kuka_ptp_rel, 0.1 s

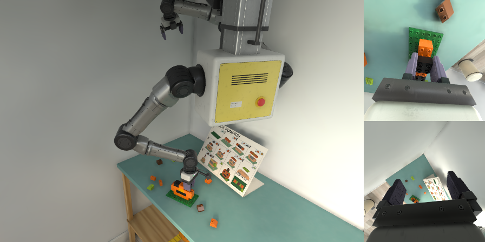R joints 125 -12 -94 55 93 -104 60, 548 118 806, 45 -27 -85, -2 -95 30, 94. L joints 25 40 -116 118 8 -73 -32, 69 163 95, 0 0 -100, -65 76 0, 31. Torso joints 597. Base. Camera -818 513 947, 85 -29 -44, -31 -95 2

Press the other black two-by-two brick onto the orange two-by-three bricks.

L: PTP_REL {A1 -0.07, A2 -0.10, A3 0.04, A4 -0.64, A5 0.01, A6 0.52, A7 -0.07}
L: GRIP(0.5)
